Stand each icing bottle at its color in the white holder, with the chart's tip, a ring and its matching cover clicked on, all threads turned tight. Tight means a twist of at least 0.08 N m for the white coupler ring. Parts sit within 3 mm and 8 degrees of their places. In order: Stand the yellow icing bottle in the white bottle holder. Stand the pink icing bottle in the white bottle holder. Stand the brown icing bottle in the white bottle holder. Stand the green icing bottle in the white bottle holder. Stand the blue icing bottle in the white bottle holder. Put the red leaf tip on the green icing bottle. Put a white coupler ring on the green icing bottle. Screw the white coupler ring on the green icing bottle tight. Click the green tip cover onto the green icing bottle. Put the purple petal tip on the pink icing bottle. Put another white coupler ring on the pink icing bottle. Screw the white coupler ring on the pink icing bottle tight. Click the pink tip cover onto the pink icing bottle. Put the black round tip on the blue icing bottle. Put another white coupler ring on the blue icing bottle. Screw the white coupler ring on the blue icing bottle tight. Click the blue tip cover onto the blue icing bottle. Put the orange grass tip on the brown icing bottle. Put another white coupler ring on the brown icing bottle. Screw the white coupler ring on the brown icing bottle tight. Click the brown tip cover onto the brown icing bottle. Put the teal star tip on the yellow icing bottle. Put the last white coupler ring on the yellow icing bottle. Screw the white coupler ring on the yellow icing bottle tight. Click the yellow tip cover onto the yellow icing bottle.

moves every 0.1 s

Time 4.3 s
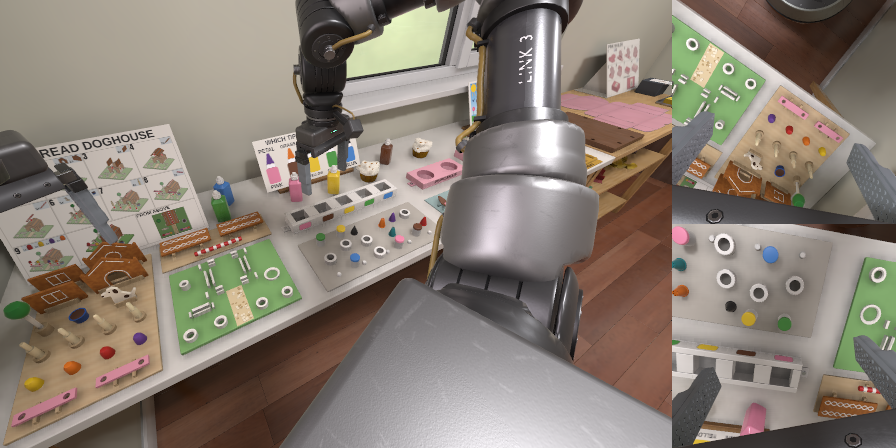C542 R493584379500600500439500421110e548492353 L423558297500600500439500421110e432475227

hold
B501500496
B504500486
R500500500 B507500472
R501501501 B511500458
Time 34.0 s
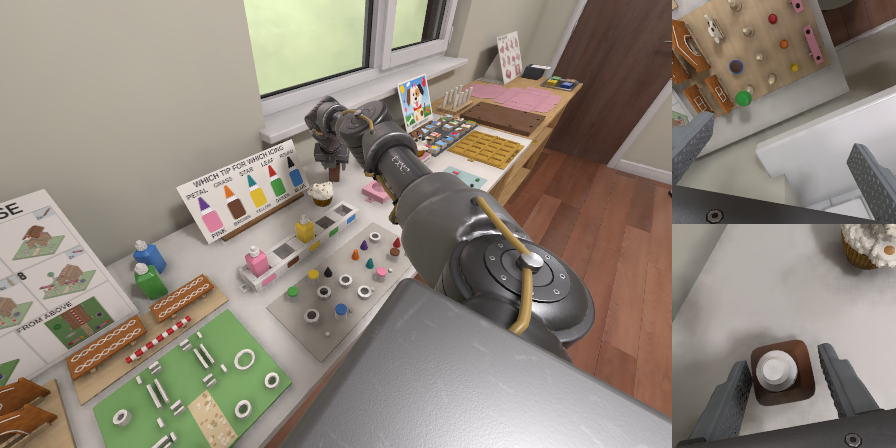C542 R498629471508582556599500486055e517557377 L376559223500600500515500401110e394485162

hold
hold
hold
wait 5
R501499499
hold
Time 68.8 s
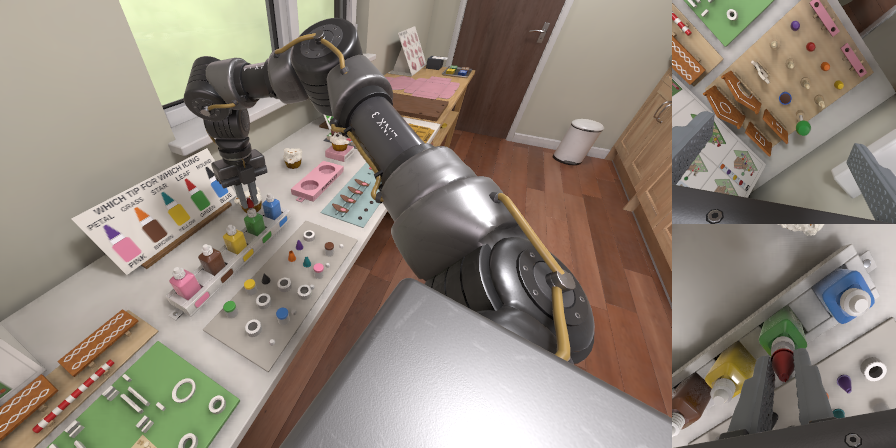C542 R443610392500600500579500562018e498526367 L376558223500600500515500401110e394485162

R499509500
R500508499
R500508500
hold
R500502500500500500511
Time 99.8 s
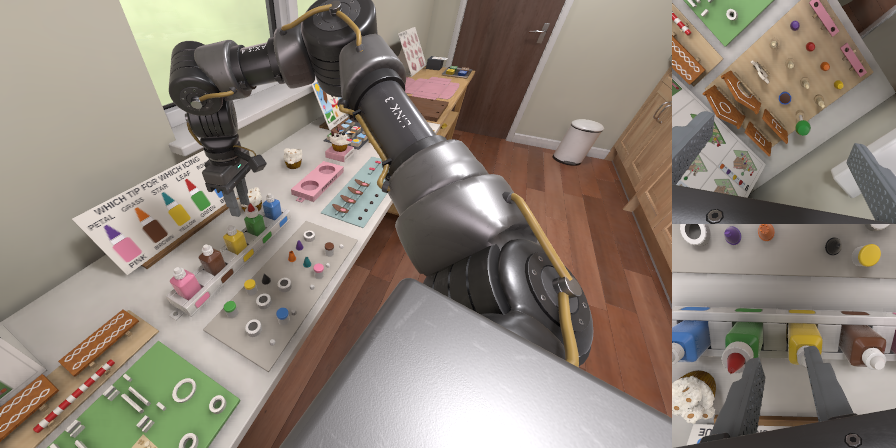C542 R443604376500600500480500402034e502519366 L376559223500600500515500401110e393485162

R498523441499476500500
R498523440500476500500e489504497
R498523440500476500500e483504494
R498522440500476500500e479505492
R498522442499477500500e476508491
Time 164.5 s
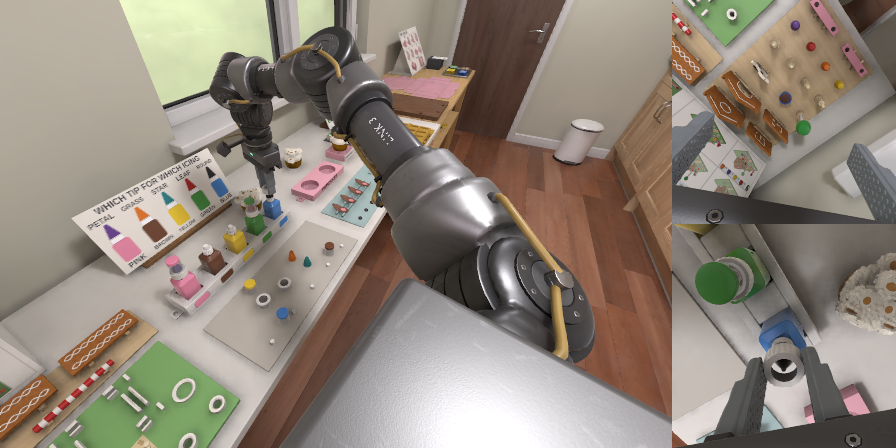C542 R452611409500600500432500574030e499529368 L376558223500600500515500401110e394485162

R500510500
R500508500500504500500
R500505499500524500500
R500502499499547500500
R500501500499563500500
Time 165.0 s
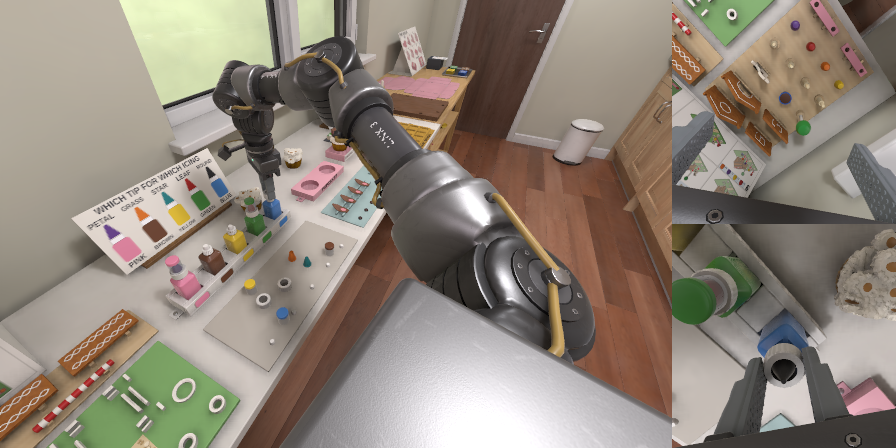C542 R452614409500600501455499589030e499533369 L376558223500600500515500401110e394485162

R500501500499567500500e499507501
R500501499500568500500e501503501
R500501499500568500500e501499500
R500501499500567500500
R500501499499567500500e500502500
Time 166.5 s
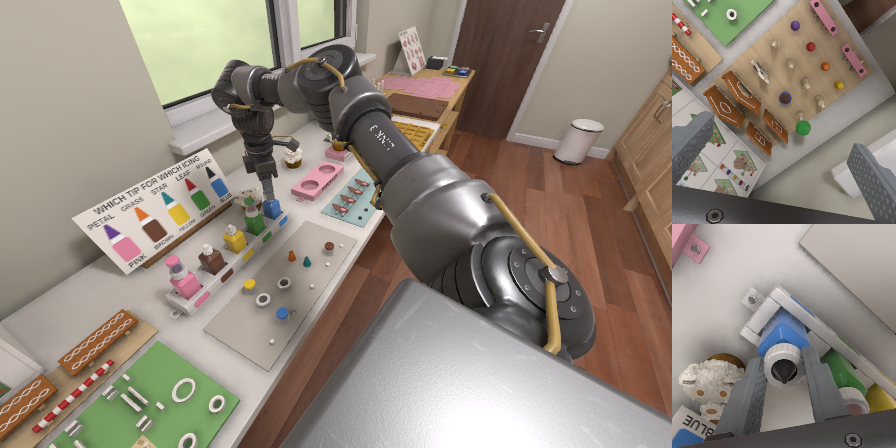C542 R452615409500600501531501405030e499535369 L376558223500600500515500401110e394485162

R500501499499567500500e500502500
R500501499500567500500e500501500
R500501499500567500500e499500500
R500501500500567500500e500498499
R500501500499567501500
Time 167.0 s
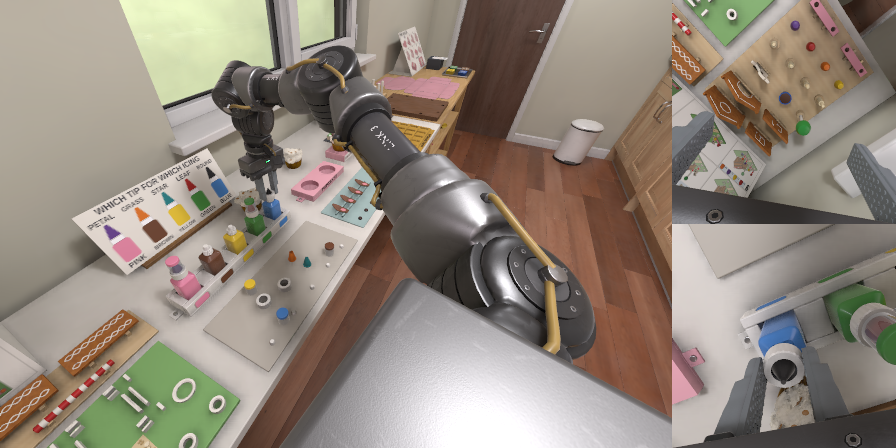C542 R452615409500600501429501429030e499535370 L376559223500600500515500401110e394485162

R500501500499563501500
R500501500499544500500
hold
R500501499500504500500
hold
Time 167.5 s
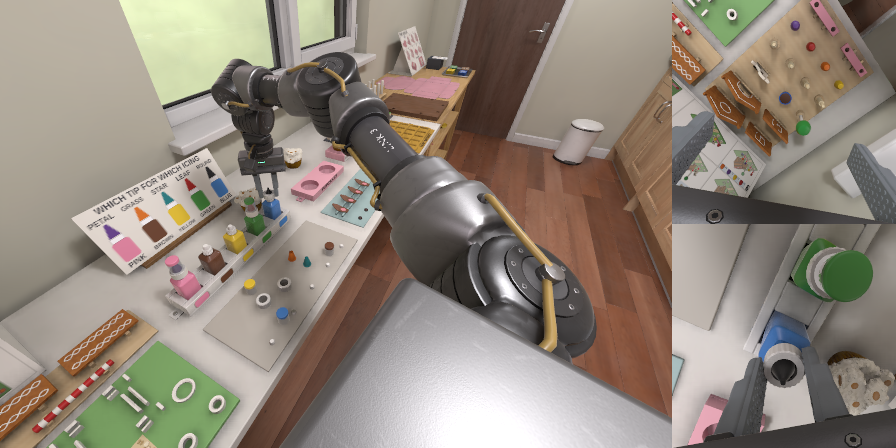C542 R452615409500600500402500481030e498537370 L376558223500600500515500401110e394485162

hold
hold
R500501500500500500510
hold
hold
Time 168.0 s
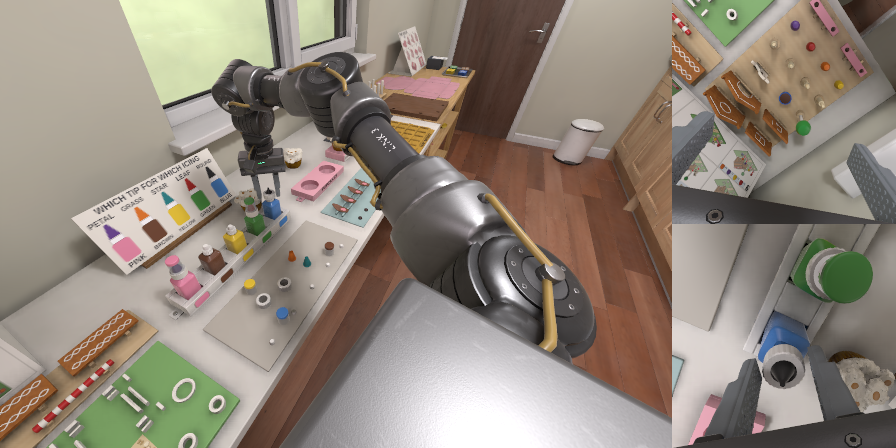C542 R452615409500600501402500482040e499537370 L376558223500600500515500401110e394485162

hold
R500499500500486500500e500495499
R500499500500463500500
R500499500500443500500
R500500500500435500500e499487497
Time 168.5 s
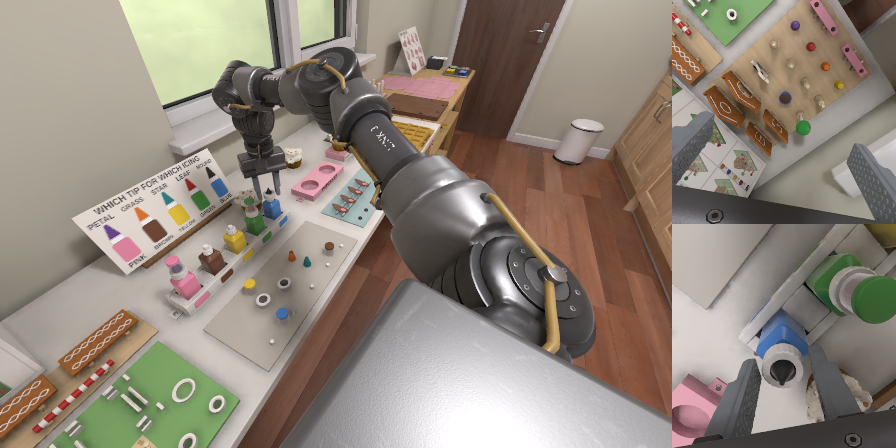C542 R452615409500600500411500455040e499535369 L376558223500600500515500401110e394485162

R500500499500433500500
R500499499500432500500
R500500500500432500500e500498499
R500500500500433500500
R500500501500434500500e500502500
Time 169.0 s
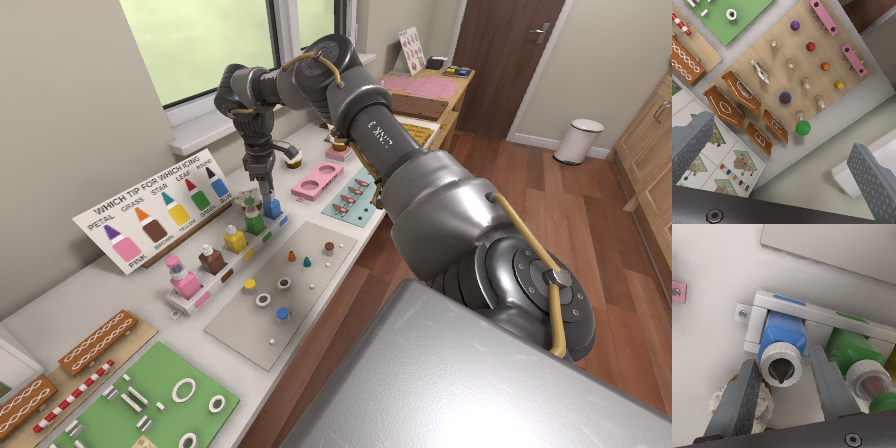C542 R452615409500600500500500400040e499531369 L376559223500600500515500401110e394485162

R501500500501433500500e500501501
R500500500501433500500
R501500500501432500500e501501501
R500499500500433500500
R500500500500432500500e498501500
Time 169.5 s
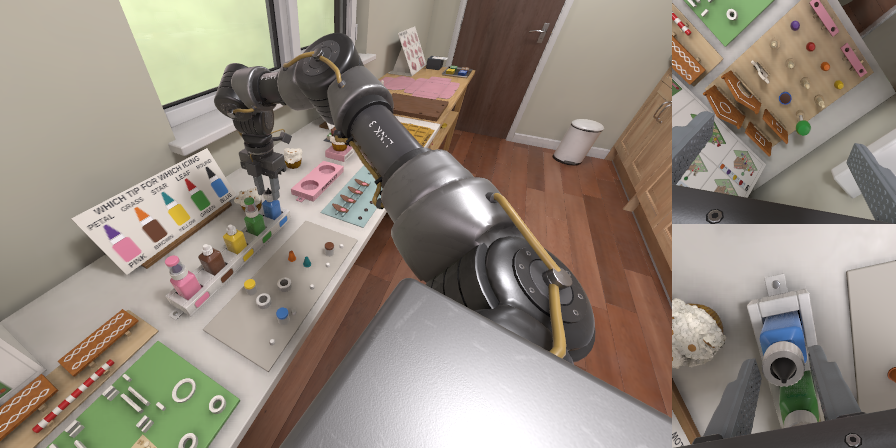C542 R452615409499600500593501464040e499531369 L376558223500600500515500401110e394485162

R500500500500432499500e500500499
R500500500500433500500e500501500
R500500500500433500500e500501500
R500500500500433500500e501501500
R500500500500433500500e501500500
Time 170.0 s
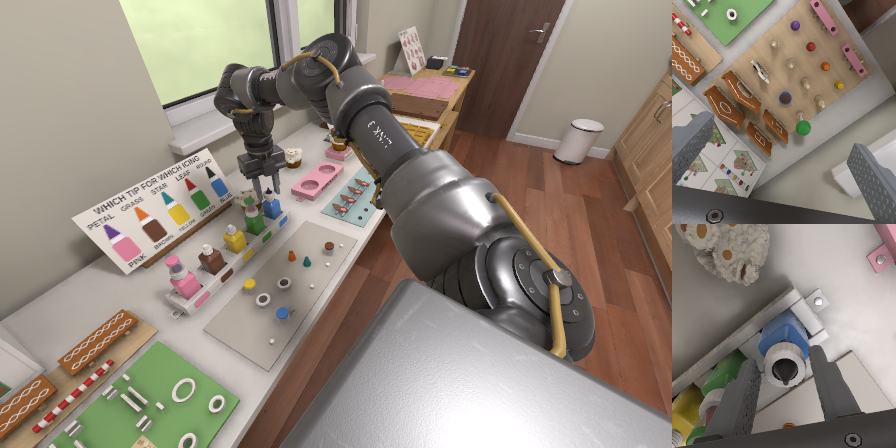C542 R452615409500600500574500567040e498531368 L376558223500600500515500401110e394485162

R500500500500433500500e501500500
R500499500500433500500e501500500
R500499499500433500500e501500500
R501500500500446500485
R501500500500469500500
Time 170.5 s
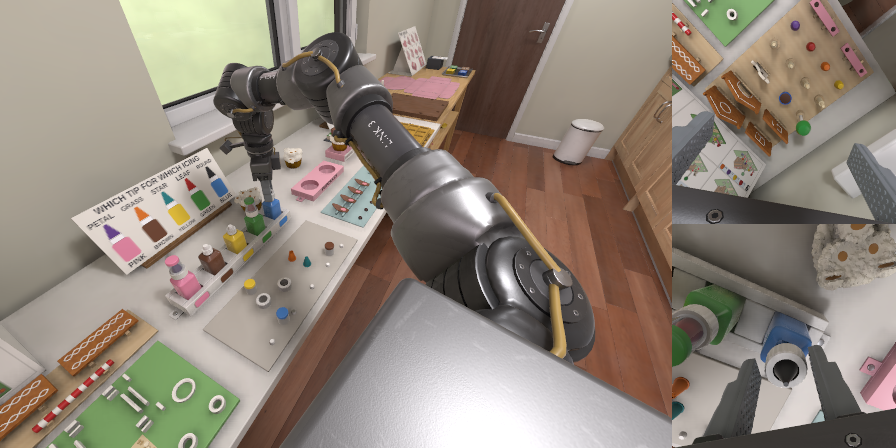C542 R452615409500600500478500598040e499531368 L376558223500600500515500401110e394485162

R500500500
hold
R499499500500513500500
R500500500500536500500
R500500500500557500500
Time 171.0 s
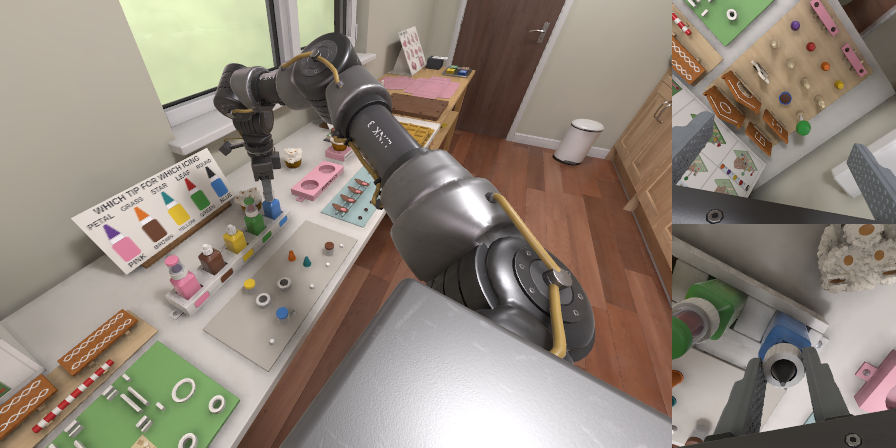C542 R452615409500600500486500599031e498531368 L376558223500600500515500401110e394485162

R500500500500565500500
R500500500500566500500e501508502
R500500499500567500500
R500500498500568500500e501502501
R500500498500568500500e499499500
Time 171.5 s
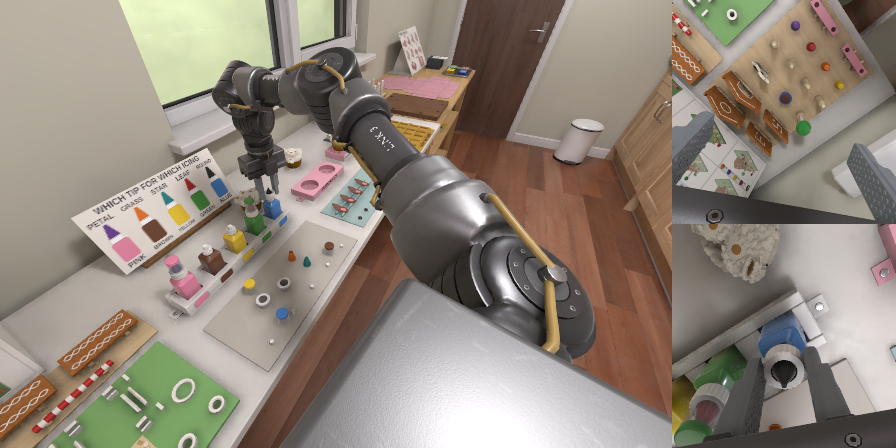C542 R452615409500600500581500559032e499535369 L376558223500600500515500401110e394485162

R499500498500567500500
R499500499500567500500e501501500
R499500499500568501500e500501501
R499500500500568501500e500498500
R499500500500568501500e500499500
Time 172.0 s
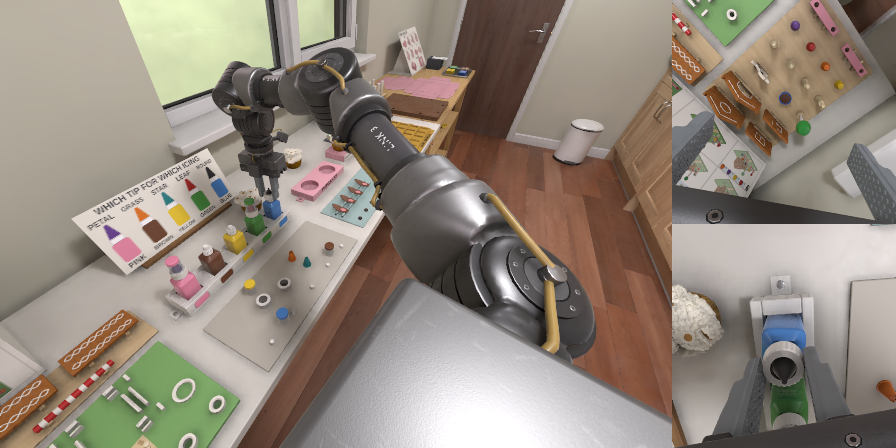C542 R452616409500600500590500456032e499536370 L376559223500600500515500401110e394485162

R500500500500568501500e499498500
R500500500500568501500e500501501
R500501500500568500500e500500500
R501501500500568500500e500501500
R500501499500568500500e500501500
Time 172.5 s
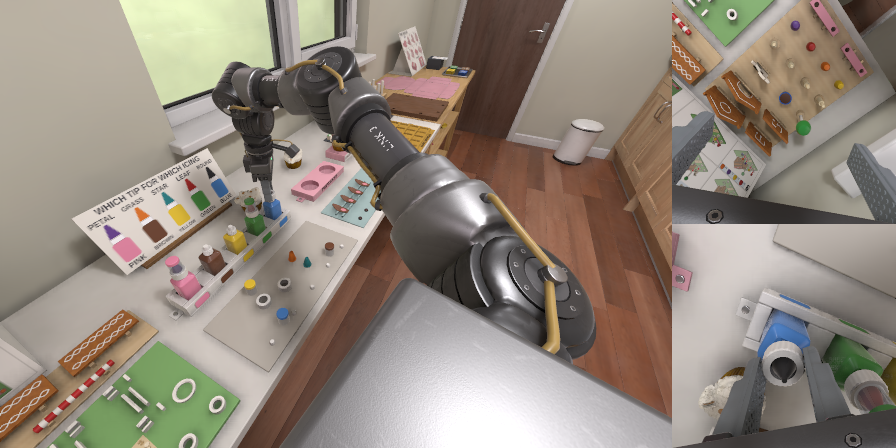C542 R452616409500600500501500400031e498535369 L376559223500600500515500401110e394485162

R501501499500567500500e502502501
R501501499499568500500e501500500
R500500499499568501500e500500500
R499500499500567501500
R499500499500555500500e499503500
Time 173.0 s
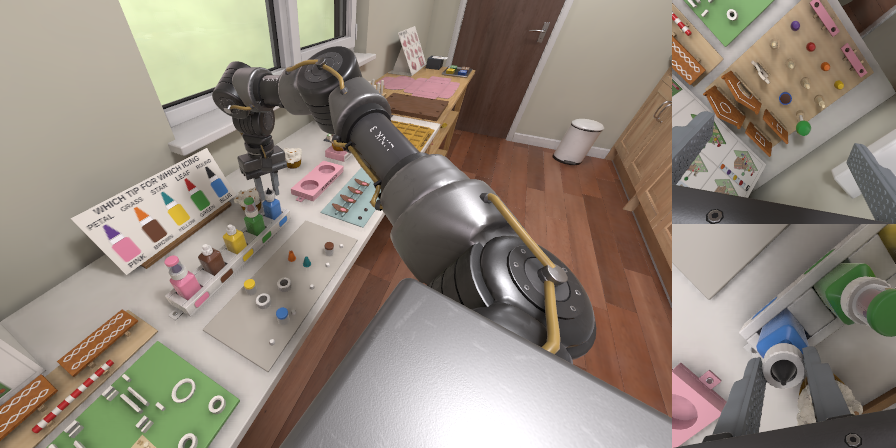C542 R452616409500600500412500452032e499535369 L376558223500600500515500401110e394485162

R499500498500532500500
hold
R499500499
hold
R499500499499500500490
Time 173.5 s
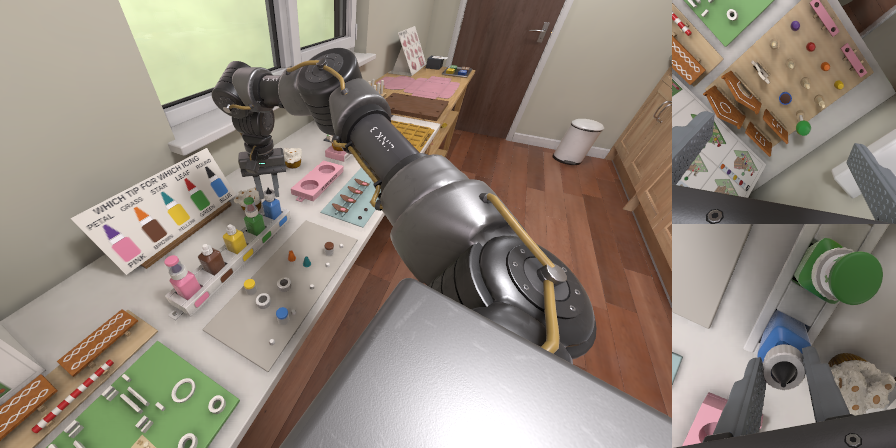C542 R452616409500600501402501478031e499536369 L376558223500600500515500401110e394485162

hold
R500500500500496501500
R500499500500476501500
R500499500500454500500
R500499500500439500500
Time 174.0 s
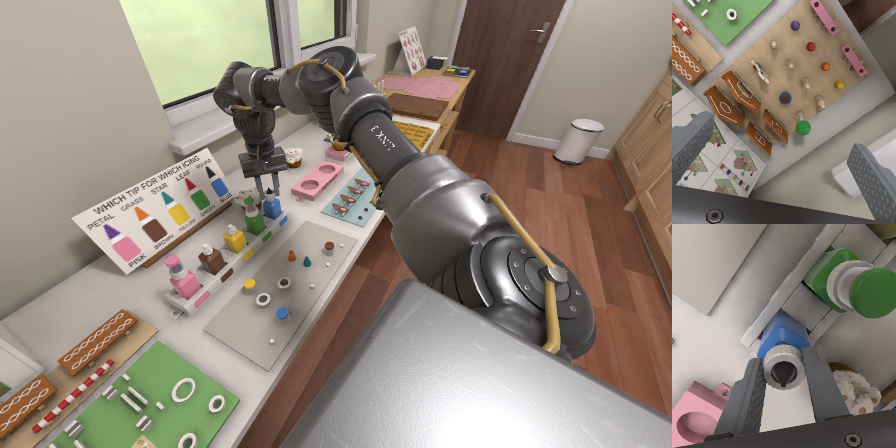C542 R453616409500600500412500453031e499535369 L376558223500600500515500401110e394485162

R499499500500435500500
R499499500500434500500
R499499500500434500500
R500499500500434500500e500495499
R500499500500434500500e500499500
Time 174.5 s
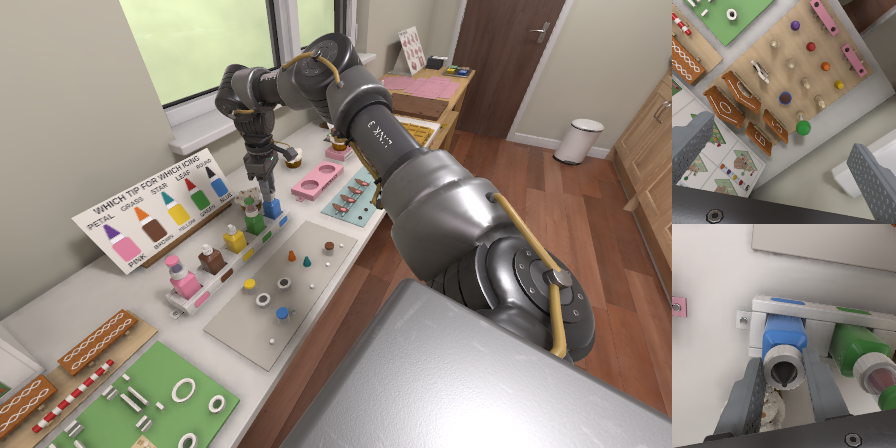C542 R453616409500600500498500400031e499531368 L376558223500600500515500401110e394485162

R500499500500435500500e501500500
R500499500500435500500e501500500
R500499499500435500500e501500500
R500499499500434500500e502502501
R500499500500434500500
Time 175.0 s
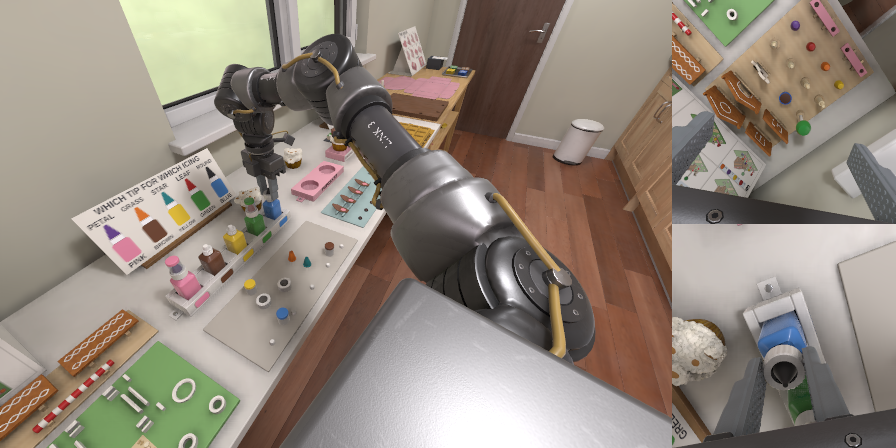C542 R453616409500600500581500441031e499531368 L376558223500600500515500401110e394485162

R500499500500435500500e501499500
R500499500500435500500e501500500
R500499499500435500500
R500499500500434500500e501499500
R500499500500435500500e501499500
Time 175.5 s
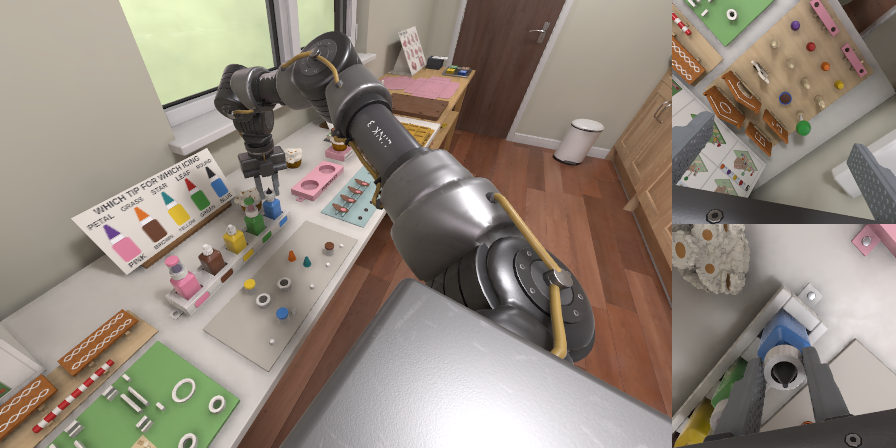C542 R453615409500600500591500542031e498531368 L376558223500600500515500401110e394485162

R500499500500434500500e501502501
R500499500500435500500e502502501
R500499500500435500500
R500499500500435500500e500499500
R500499500500434500500e501499500
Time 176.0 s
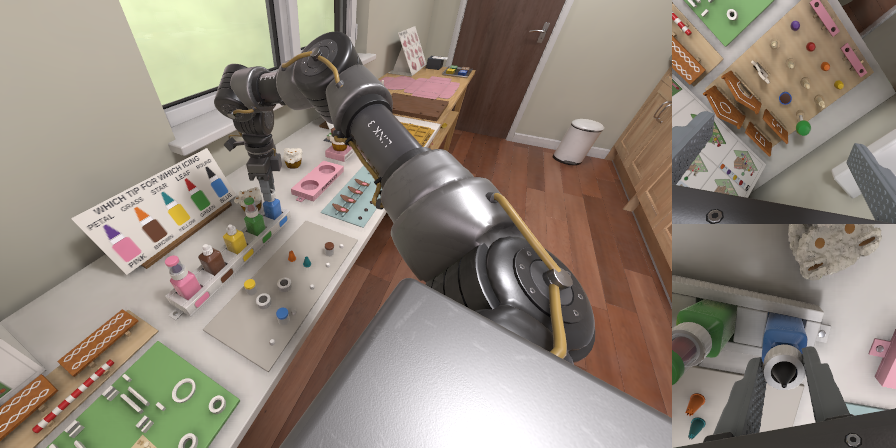C542 R453615409500600500496500600031e498531368 L376558223500600500515500401110e394485162

R500499500500435500500e501502501
R500499500499435500500
R500499500500439500500
R500499499500458500500
R500499499500480500500
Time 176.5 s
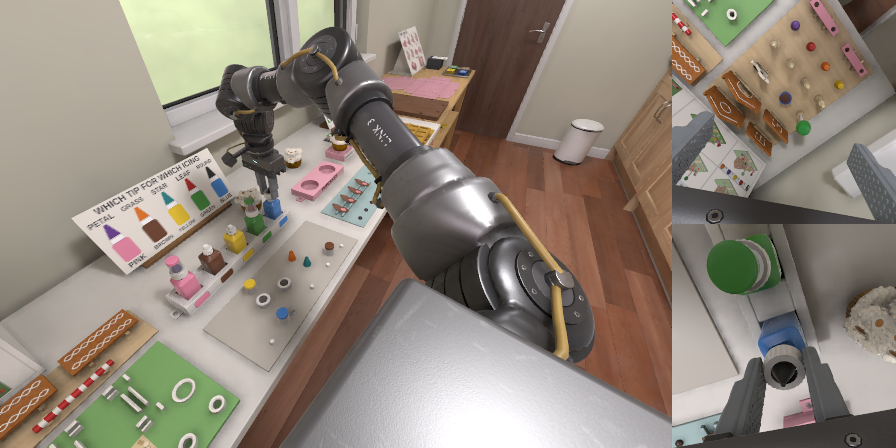C542 R453615409500600500415500553031e499529368 L376558223500600500515500401110e394485162

hold
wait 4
R500499499
hold
hold
R500496499500500500504
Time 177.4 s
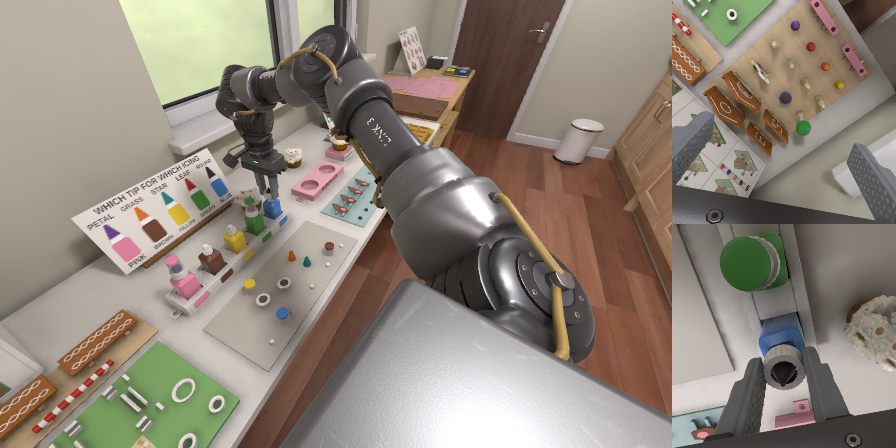C542 R453615409500600500413500549031e498529367 L376558223500600500515500401110e394485162

R500493499
R500491499
R500491499
R500491500
R500492500
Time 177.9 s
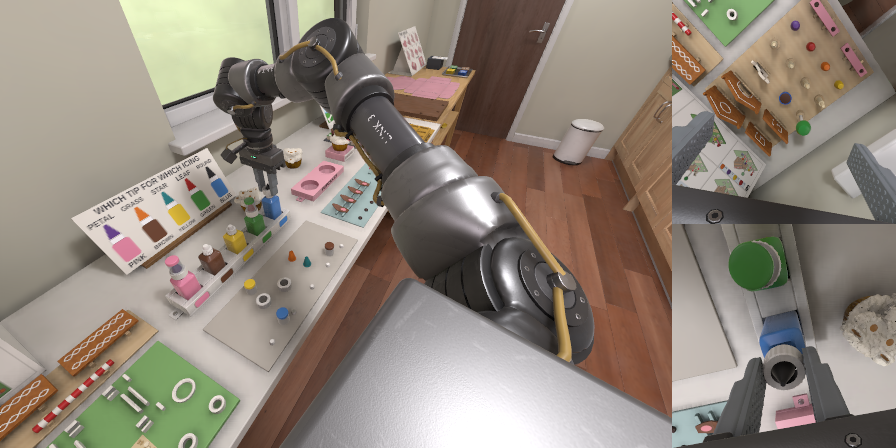C542 R452612409500600500413500549031e499527367 L376558223500600500515500401110e394485162

hold
hold
R501499500
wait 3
R500504499
R500509500
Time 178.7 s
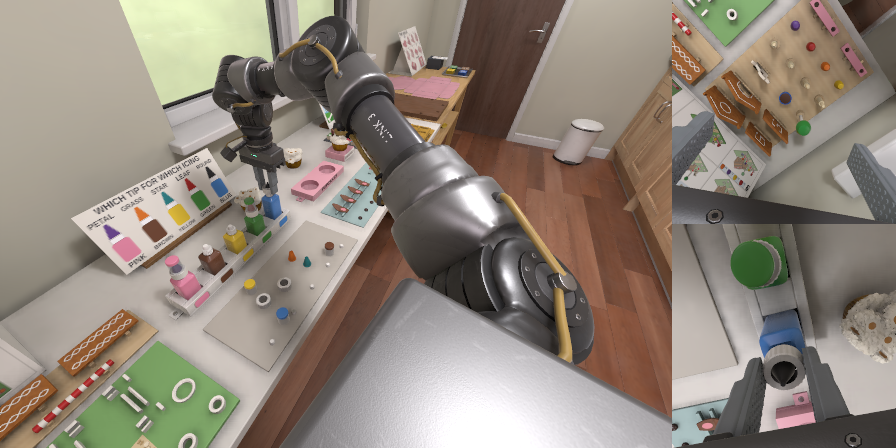C542 R453611409500600500413500549031e499526367 L376558223500600500515500401110e394485162

R500511500
R500510500500500500510
R500505500500500501509
hold
hold
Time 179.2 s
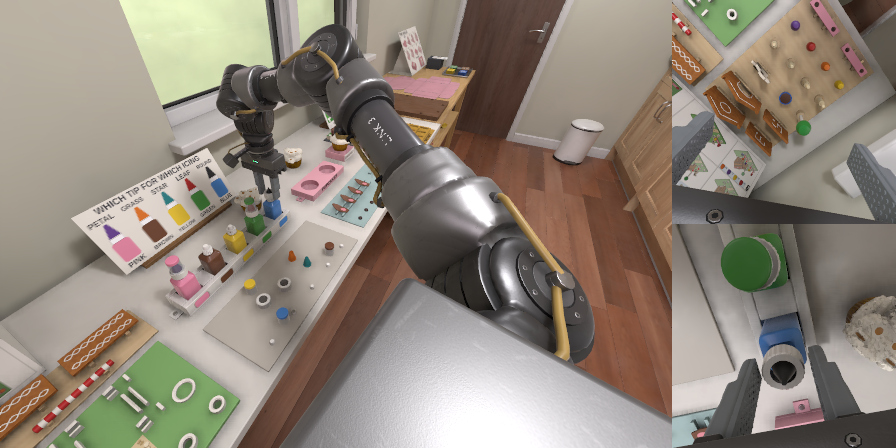C542 R453615409500600500413500549040e499528368 L376558223500600500515500401110e394485162

R500500499500504500500
R500500500500524500500
R500500500500546500500
R500499500500561500500
R500500500499565500500
